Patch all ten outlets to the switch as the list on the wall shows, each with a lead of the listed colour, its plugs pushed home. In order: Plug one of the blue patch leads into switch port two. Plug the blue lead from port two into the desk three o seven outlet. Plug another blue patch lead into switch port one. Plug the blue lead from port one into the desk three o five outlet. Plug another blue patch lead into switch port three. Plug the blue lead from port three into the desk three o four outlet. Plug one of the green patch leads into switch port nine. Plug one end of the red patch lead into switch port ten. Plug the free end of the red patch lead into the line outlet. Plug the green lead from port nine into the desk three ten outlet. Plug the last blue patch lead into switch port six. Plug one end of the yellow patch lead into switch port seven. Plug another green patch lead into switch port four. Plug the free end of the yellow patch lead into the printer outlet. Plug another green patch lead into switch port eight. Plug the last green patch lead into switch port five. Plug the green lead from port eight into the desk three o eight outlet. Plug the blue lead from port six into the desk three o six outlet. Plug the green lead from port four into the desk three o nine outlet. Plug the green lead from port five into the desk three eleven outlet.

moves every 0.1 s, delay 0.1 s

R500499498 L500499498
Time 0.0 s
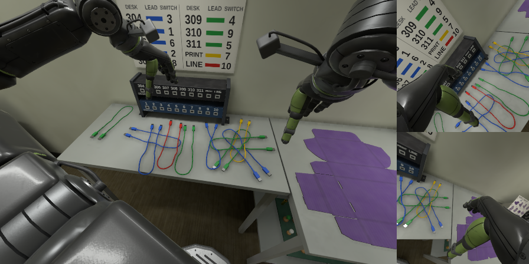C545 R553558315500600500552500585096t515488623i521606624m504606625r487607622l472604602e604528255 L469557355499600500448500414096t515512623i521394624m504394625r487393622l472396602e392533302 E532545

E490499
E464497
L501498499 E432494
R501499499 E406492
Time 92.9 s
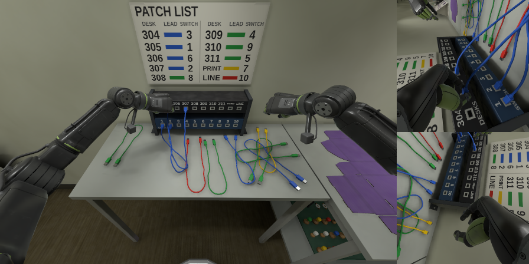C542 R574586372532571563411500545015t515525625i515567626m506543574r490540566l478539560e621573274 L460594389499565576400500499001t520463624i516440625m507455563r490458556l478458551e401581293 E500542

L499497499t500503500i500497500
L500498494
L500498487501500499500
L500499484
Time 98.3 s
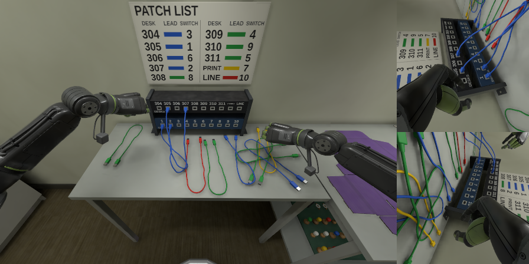C542 R576611368514557581401500517015t515525625i515567626m506543574r490540566l478539560e626578260 L431587371474569568407501464015t515474624i515432625m507457574r490459565l478461559e381577273 E500542

L464501494497486500500e489491487
L479500497498491500500
L493499499
L500500499500500500500
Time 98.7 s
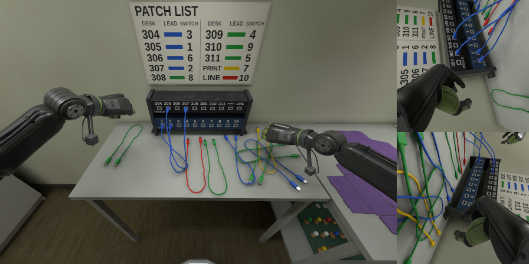C542 R576611368514557581401500517015t515525625i515567626m506543574r490540566l478539560e626578260 L421587369465570562413500451015t515474624i515432625m507457574r490460566l478461559e378574270 E500542

hold
B500501500
B499509500
B499522500
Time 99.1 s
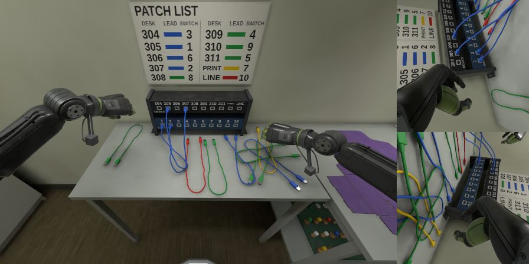C542 R575611368514557581401500517015t515525625i515567626m506543574r490540566l478539560e625578260 L420587369465570562413500451015t515474624i515432625m507457574r490460566l478461559e377574269 E500542

B499536500
R493496499 B498547499
B498551499
B498548500
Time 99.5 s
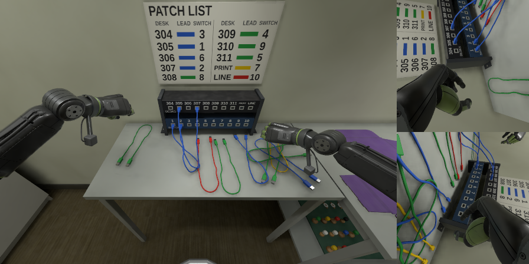C542 R576610368514557581401501517015t515525625i515567626m506543574r490540566l478539560e630578261 L420588369466571562413500451015t515474624i515432625m507457574r490460566l478461559e381574269 E500542

B498538500
B499525499
B500510500
R505501499500500501500 L506497500
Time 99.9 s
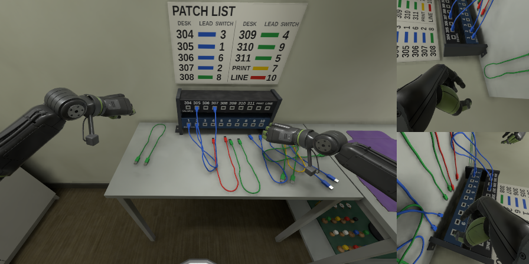C542 R578610368514557581401501517015t515525625i515567626m506543574r490540566l478539560e628578260 L422587369466571562412501452015t515474624i515432625m507457574r490460566l478461559e380574270 E500542

hold
hold
R496497499 L495500498
hold
